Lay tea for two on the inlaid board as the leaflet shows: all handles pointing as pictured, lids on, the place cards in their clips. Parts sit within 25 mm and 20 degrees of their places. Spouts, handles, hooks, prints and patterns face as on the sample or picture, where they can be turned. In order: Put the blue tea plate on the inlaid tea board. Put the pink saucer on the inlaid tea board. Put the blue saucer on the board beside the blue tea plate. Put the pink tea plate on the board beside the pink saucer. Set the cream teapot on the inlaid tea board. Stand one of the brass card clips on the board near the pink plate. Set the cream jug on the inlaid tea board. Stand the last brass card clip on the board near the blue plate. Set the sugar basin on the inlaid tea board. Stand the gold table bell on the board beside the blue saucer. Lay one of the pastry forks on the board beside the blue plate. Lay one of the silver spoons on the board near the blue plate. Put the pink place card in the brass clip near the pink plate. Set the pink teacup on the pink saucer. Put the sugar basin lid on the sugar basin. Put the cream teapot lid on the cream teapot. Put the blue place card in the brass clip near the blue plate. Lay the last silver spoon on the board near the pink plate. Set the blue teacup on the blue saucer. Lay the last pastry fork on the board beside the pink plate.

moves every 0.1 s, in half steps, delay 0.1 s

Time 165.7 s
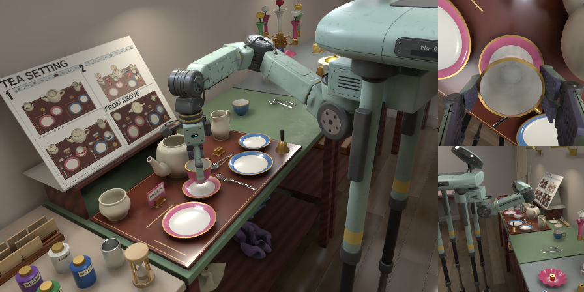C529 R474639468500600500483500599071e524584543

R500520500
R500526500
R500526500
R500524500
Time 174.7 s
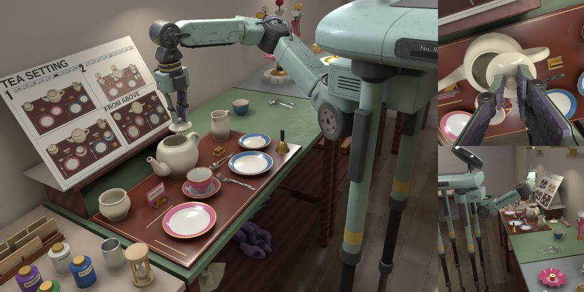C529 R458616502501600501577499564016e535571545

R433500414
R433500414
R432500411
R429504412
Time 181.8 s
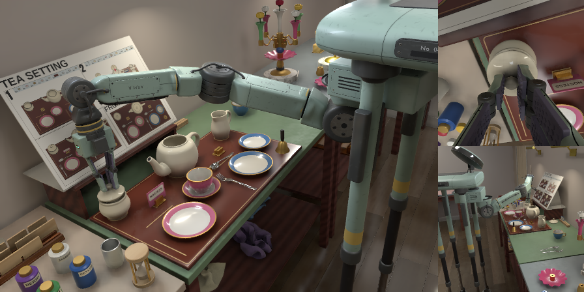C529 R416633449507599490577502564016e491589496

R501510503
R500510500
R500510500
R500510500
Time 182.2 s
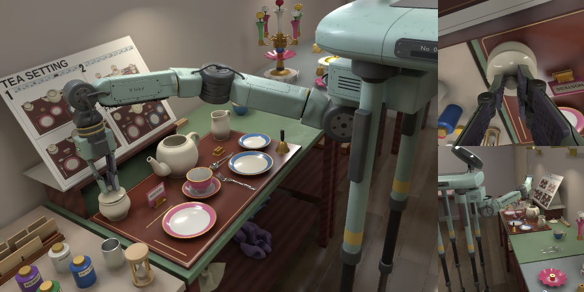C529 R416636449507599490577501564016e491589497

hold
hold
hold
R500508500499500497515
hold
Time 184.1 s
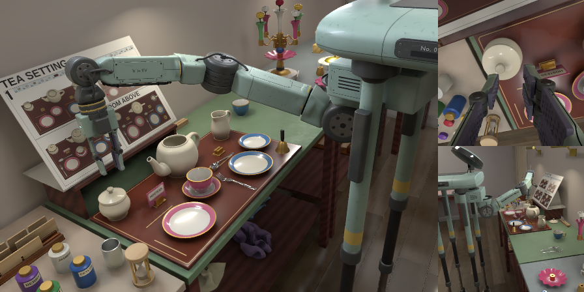C529 R420621455506599488581502558031e495582502

R568482584497530497500
R570490585495530496500e566494605
R570500585495530496500
R569506587495530496500
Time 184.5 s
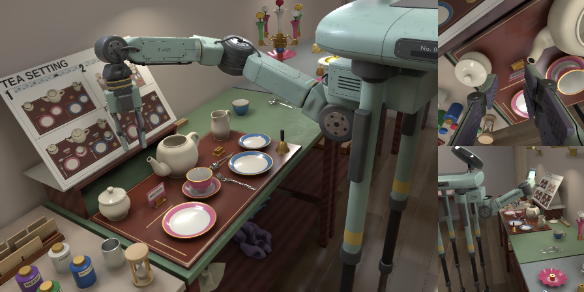C529 R434616472505599485592502540034e508578524

R570512585495530496500
R572514586494530498500
R570516585494528498500
R567516586496528499500
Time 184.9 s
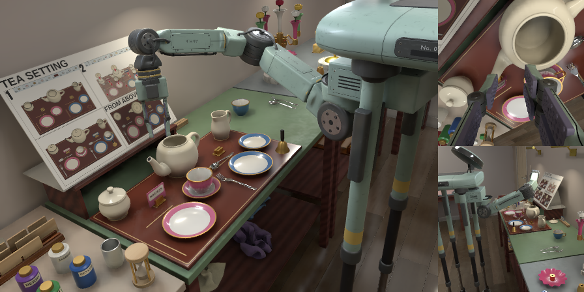C529 R449618490502598480598502518034e526578543

R565516587497530497500e591514553
R563516591494530498500
R558516593494530498500
R555516596496530499500
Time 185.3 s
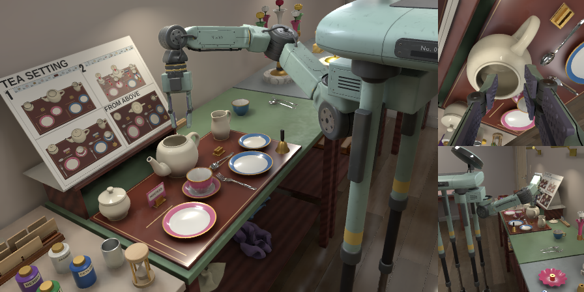C529 R463621509498597477600502497034e546581555

R543514598496528499500
R533516603496528499500
R511516603496528499500
R487514594497528501500
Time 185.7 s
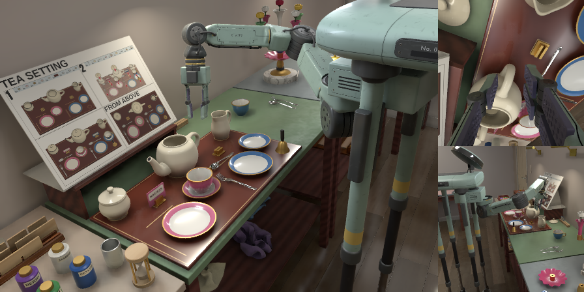C529 R473624530493597475597501475034e564584560

R457510584497528501500e480516503
R431512572497528501500
R417522558497528501500
R420536546499526502500
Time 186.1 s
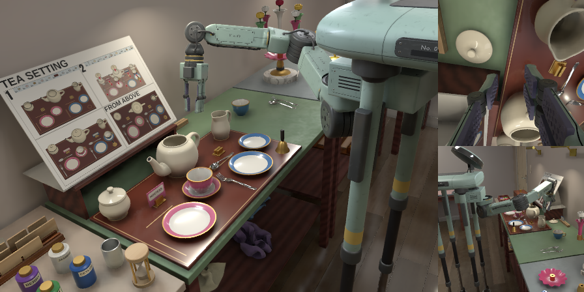C529 R465627548487596474590500456034e561587561

R433552528499520502500
R451560511499512502500
R470550499
R485534494
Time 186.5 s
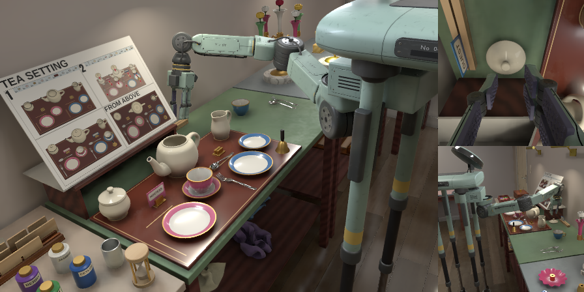C529 R452636555483595474582499443034e551592560

R494516493
hold
hold
R500500500500502500500
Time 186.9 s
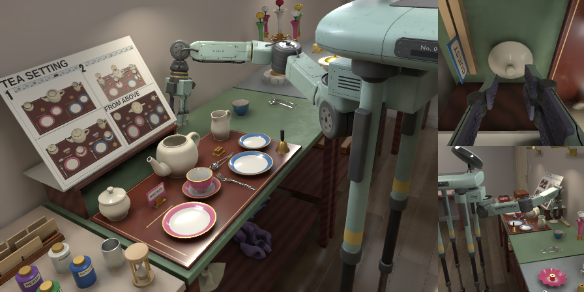C529 R450641554483595475582500443034e549594560

hold
hold
R499506497
R497514497
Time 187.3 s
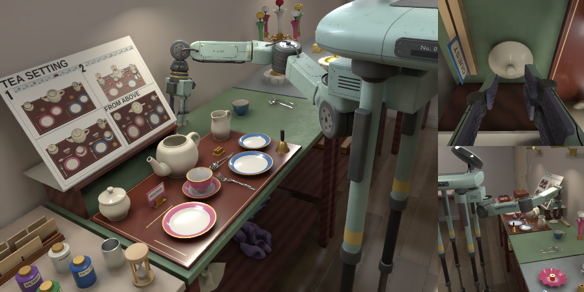C529 R450641554482595475582500442034e550594560

R494526493
R493534491
R495534492
R496526494
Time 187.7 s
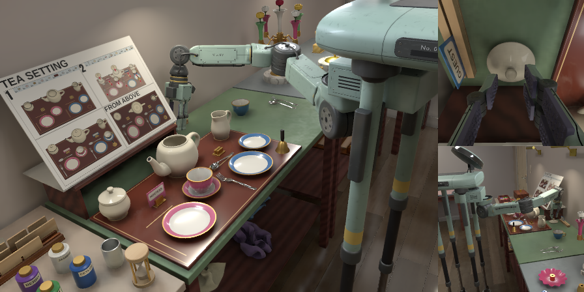C529 R449646553482595475582500442034e549596560

R495518496
R497514497
R499510497
hold
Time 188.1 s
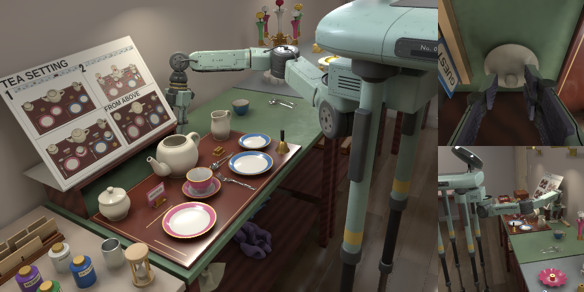C529 R448650552482595475582500442034e548598560

hold
R500500500500498500475
hold
hold
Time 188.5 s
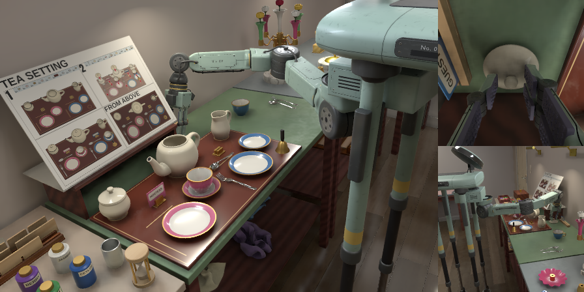C529 R448651552482595475582500443034e548599560

hold
hold
hold
hold
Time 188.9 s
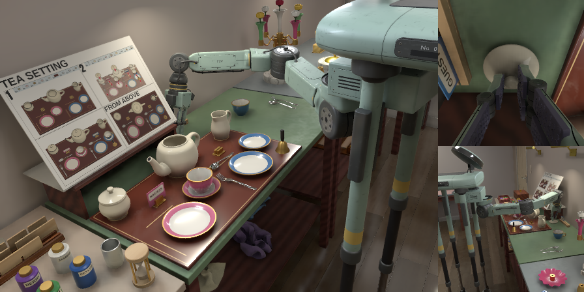C529 R448651552483595474582500443017e548599560

hold
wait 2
R502488501
R502474501
R504452500
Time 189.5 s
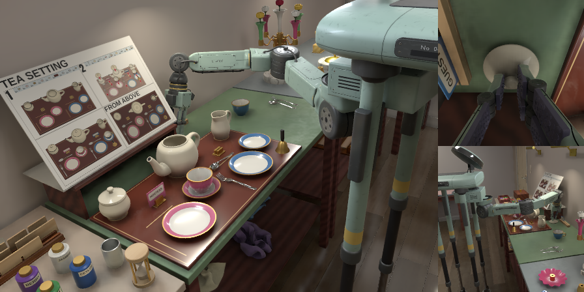C529 R448650552483595474582500443016e548598560

R509432499
R524414499500496500500
R544408498500494500500
R568420496500494500500
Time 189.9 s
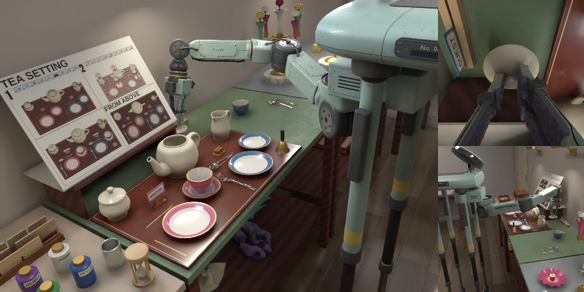C529 R450637552483595474583500444016e550592559

R589436498500492500500e580476510
R600456496498492499500e588490511
R604468491498492499500e591492508
R589468476499492497500e575488501
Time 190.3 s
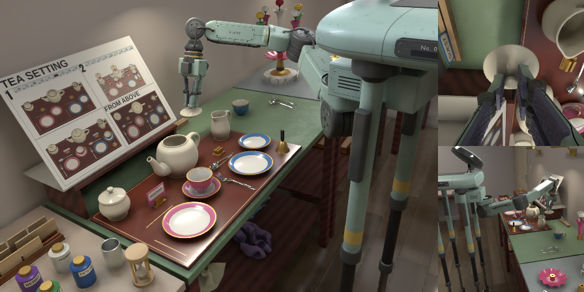C529 R468623551483595474585501448016e566586561

R565458459499494497500
R533446438499494497500
R506436425498492499500
R478434419498492499500
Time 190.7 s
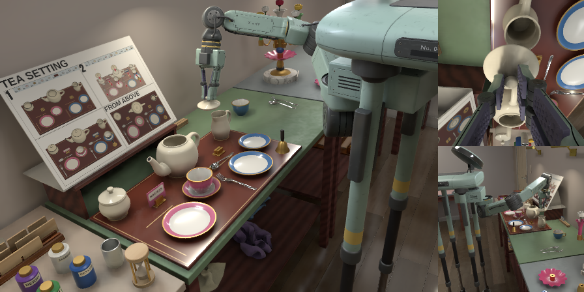C529 R482614543485595473587501451016e578581560

R461434418500492500500
R450436418500492500500e425476484
R448442420500494500500e413492486
R442452417498494499500
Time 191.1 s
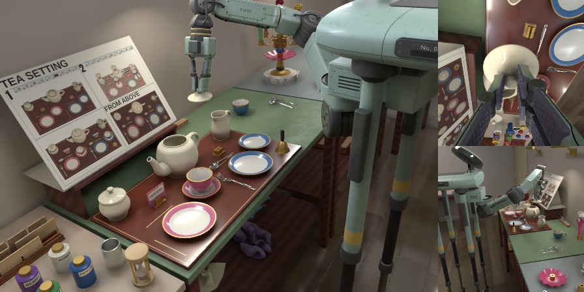C529 R475600526487595473590500457016e566573556

R441466419499494502500
R444488423499494502500e429490472
R450516429499494502500e429522485
R460554444499494502500e444542500
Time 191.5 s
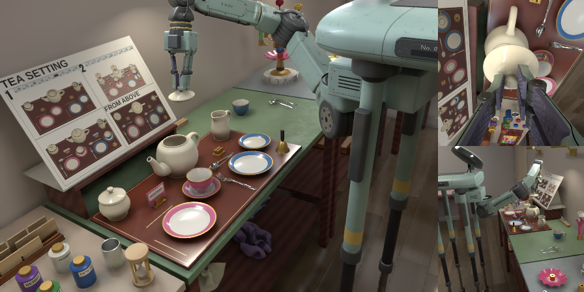C529 R463592508488595472592500461016e549570551

R471580459499494502500e467546509
R483590476500494500500
R491582490
R497562497
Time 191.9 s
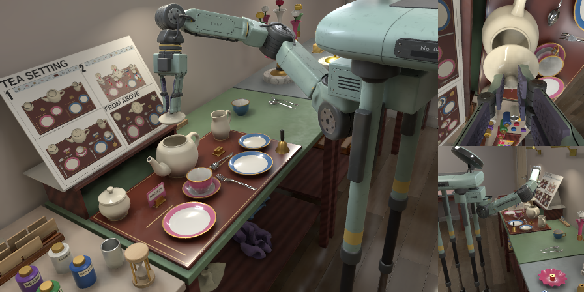C529 R456607499489595472594500465016e540579551

R500538500
R500516500
R500504500
hold
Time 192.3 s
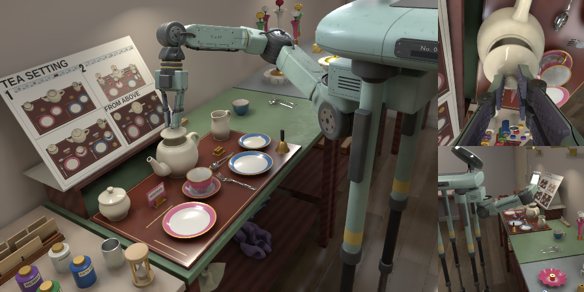C529 R456616499489595471594500466016e541583553

hold
R500504500
R500512500
R499520502
R501524503
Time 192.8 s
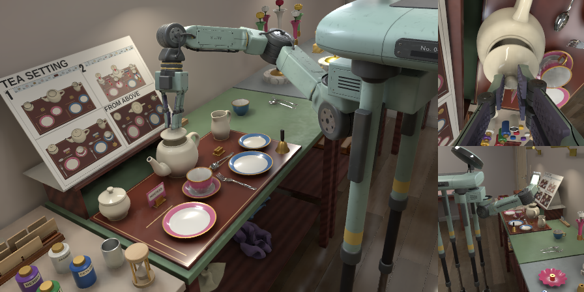C529 R456617498490595471594500466016e541583553

R500522500
R500518500
R500514500
R500510500
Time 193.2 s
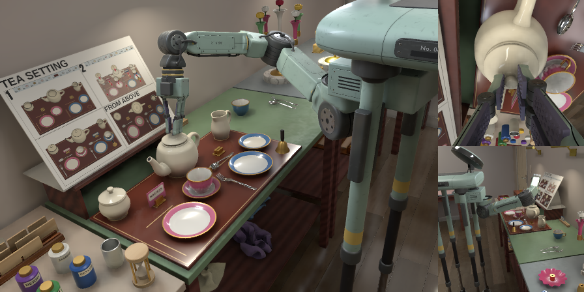C529 R455622499490595471594500466016e541585554

R500506500
hold
hold
R500504500500500500515
hold
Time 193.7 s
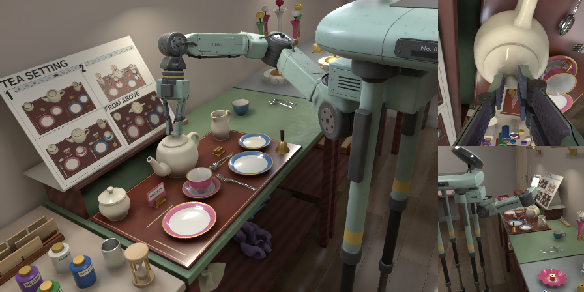C529 R455623499489595471594500466016e541586554

hold
R500502500
hold
hold
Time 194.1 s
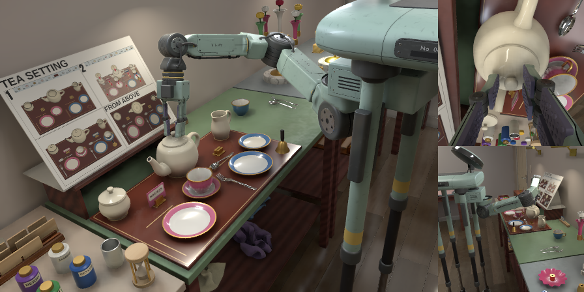C529 R456624499489595471594500466032e541586555

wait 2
R501488503
R502476505
R508462514
R513456527
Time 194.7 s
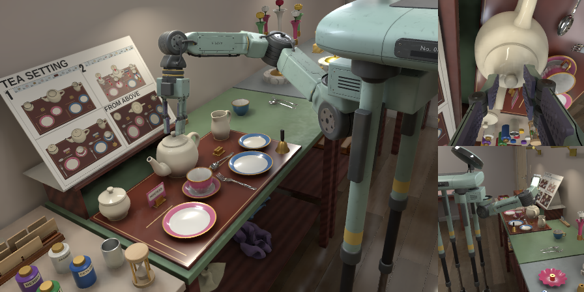C529 R456621499489595471594500466031e542585554

R526462555503504499500e532492510
R538478579505508498489
R547496595507510498500
R548506598508508497500
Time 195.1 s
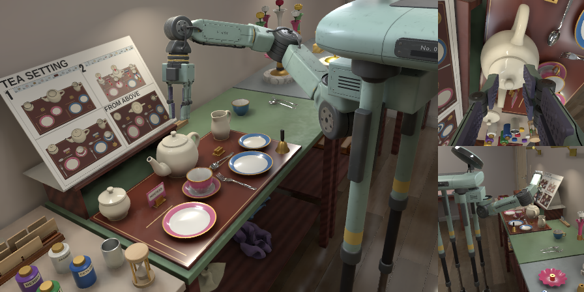C529 R461614510489596473593500463031e549583556

R541514604508508497500
R529518608508510497500
R507520608508510497500
R481520604508510497500e489512502
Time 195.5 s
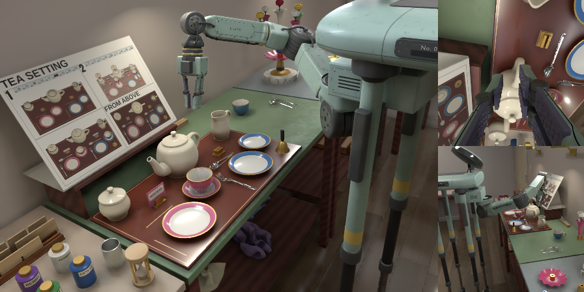C529 R469616532489597479590501457021e561584560

R452522597508510497500
R431522585508510497500
R414520572510510497500
R409522563510510497500
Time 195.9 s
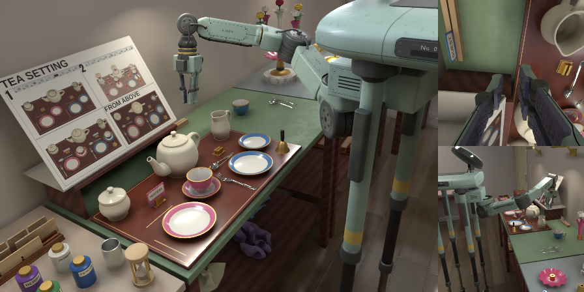C529 R461620552490598484587500450020e554586559

R407534556510510497500
R411548551510510497500
R428562536509508499500
R452566520506506500500
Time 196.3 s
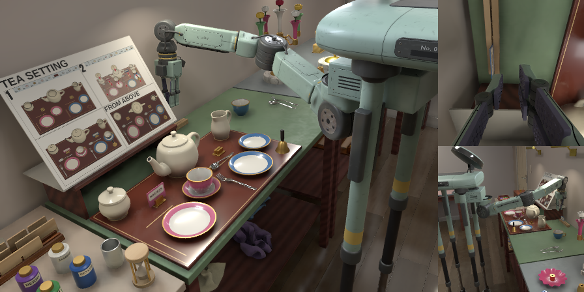C529 R443627565493599489583500444020e533588551

R471556508
R485538501504502501500
R494516498
hold
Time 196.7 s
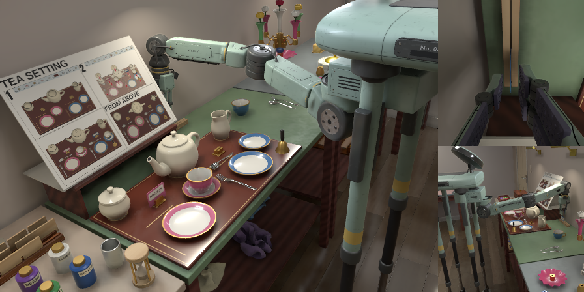C529 R436639568493599492582502442021e527593549

hold
hold
R497506497
R496514494
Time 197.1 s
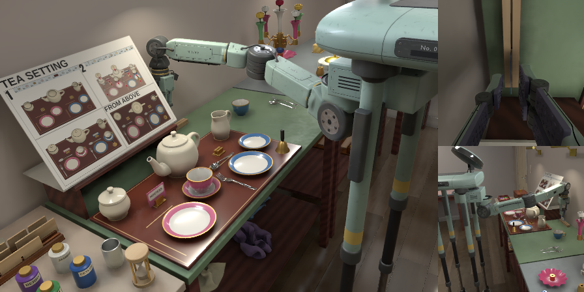C529 R436639568492599493581502442020e527593549

R495526492
R494534493
R495534496
R497532497
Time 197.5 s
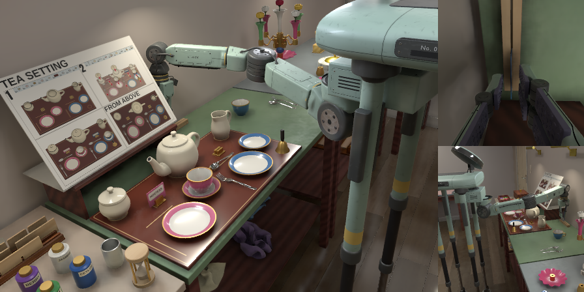C529 R435645566492599493581502442021e527595550

R497522497
R499516497
hold
hold
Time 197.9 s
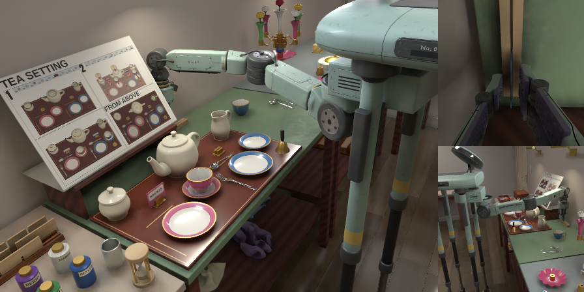C529 R435650566492599493581502442021e527598550

hold
R500500500500500500480
hold
hold
hold
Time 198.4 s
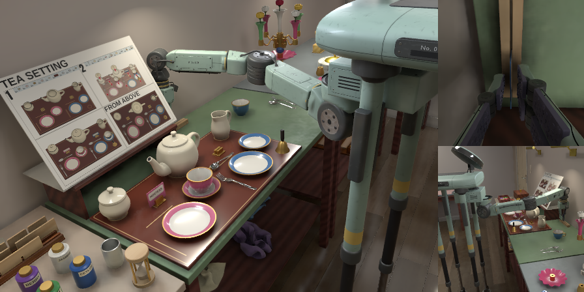C529 R435650566492599493581502442013e527598550

hold
hold
hold
hold
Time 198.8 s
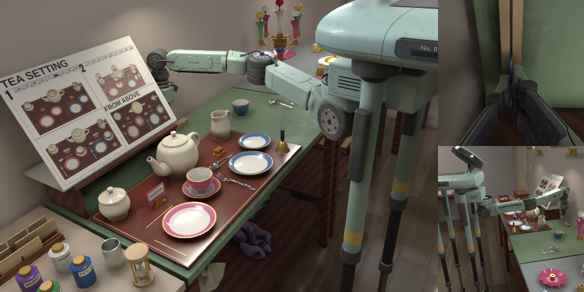C529 R435650566492599493581502442001e527598550

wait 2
R500490500
R500476500
R500454500
R503436499
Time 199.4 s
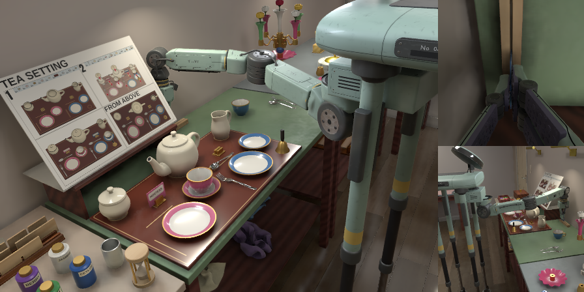C529 R435648566492599493581502442001e527597550

R512418496498498499500
R529406492
R550414487
R572428481
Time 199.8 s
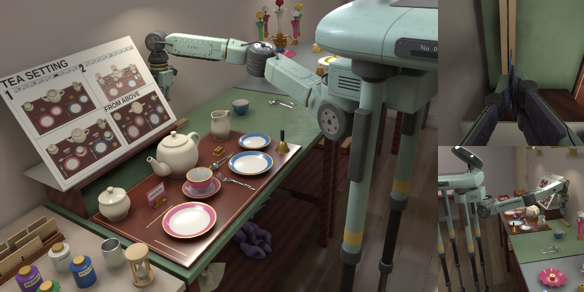C529 R437632565492599492582502443001e528589549

R589454476
R599474472499498497500e597488538
R601486462
R595492453
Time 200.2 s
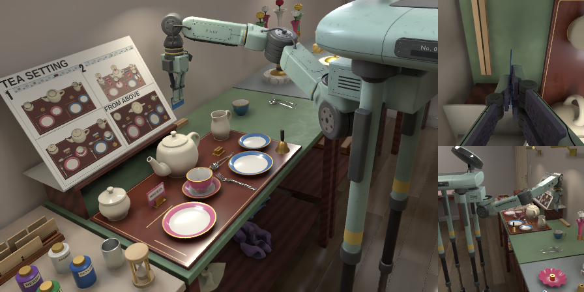C529 R455620560492599493582503443001e547583556

R587492437
R577492425497498497500
R564492413
R551494408
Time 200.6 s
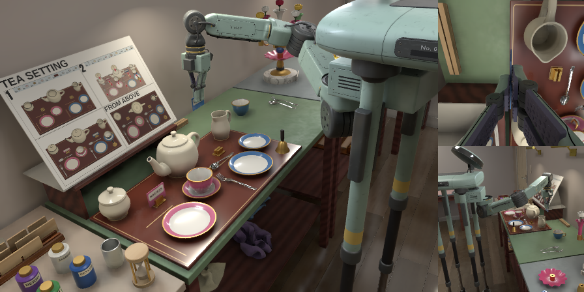C529 R473618547493600493583502444001e565580559

R543508405e523498501
R538526408
R530554424496498499500
R522574444
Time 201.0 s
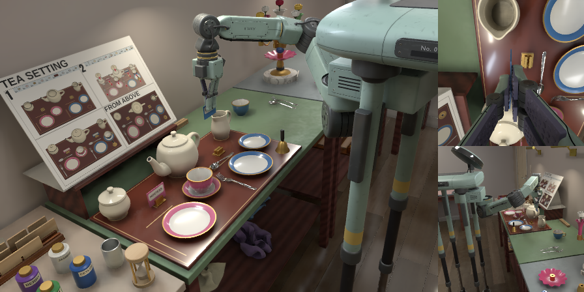C529 R483620528493600493583502444001e571579559

R511584466
R505578482
R503556493
R501534496
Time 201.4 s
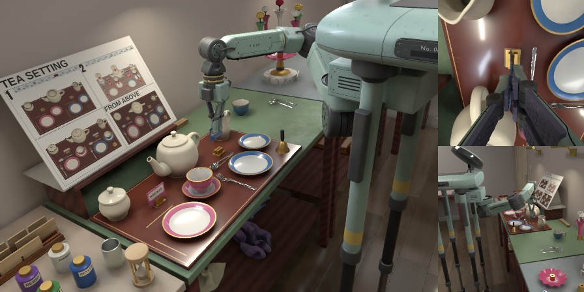C529 R486636520494599492583500445001e572584561

R500516500
hold
hold
hold
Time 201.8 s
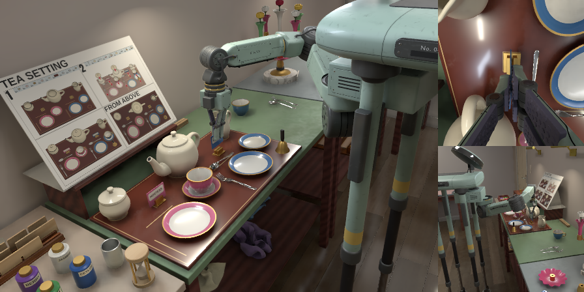C529 R486641520494599491583500445001e572586562

R501506498
R503514499e499512504
R503526499500502500500
R500532500
R500528500
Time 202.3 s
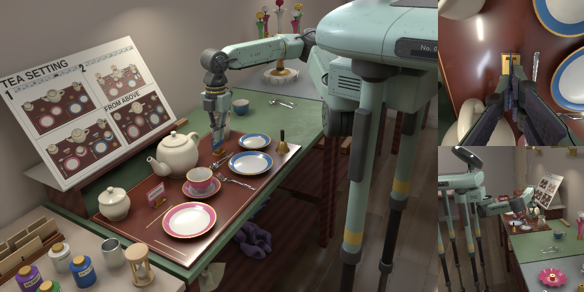C529 R487644519494599491583500444001e572588562

R500522500
R500518500
R500518500
hold
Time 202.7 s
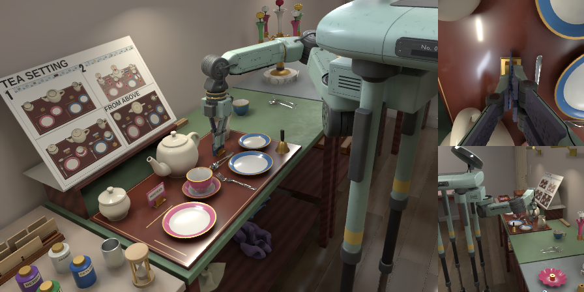C529 R487647519494599492583500444001e572589563

hold
hold
R500518500498500499512
hold
R500514500500500500500
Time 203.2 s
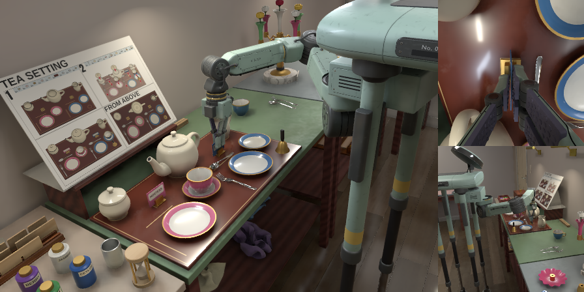C529 R487649519494599491583500444007e572589563

hold
hold
hold
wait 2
R500490500
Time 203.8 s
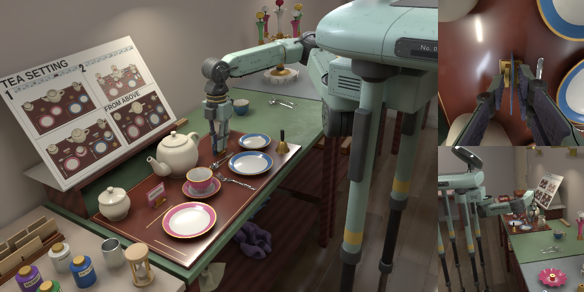C529 R487650519494599492583500444018e572590563

R500476500
R501456503
R505440508500496500500
R515430521500488500500e519482495
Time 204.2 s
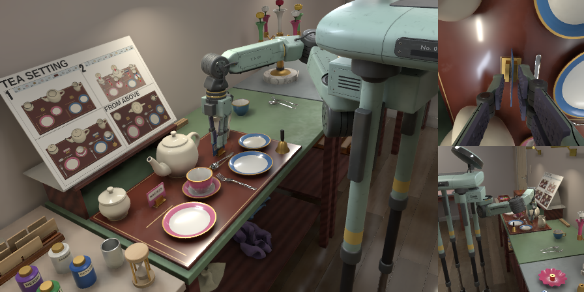C529 R487645519494599492583500444018e573588562

R527432536501478498506e529494498
R539444554501470498500
R547458568500466500500
R552470576500462500500
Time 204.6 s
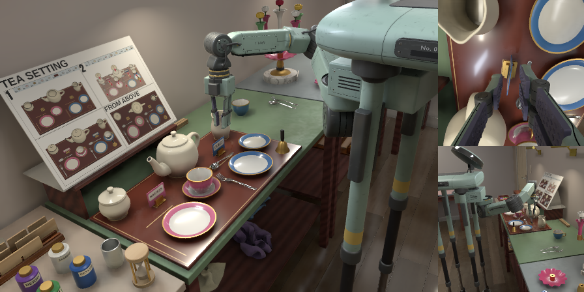C529 R492631527495600491590500456024e579586561

R555480579501462498500e557508496
R557488580501462498500e562496490
R559494581501462498500e560486485
R557498580501462498500e556488483
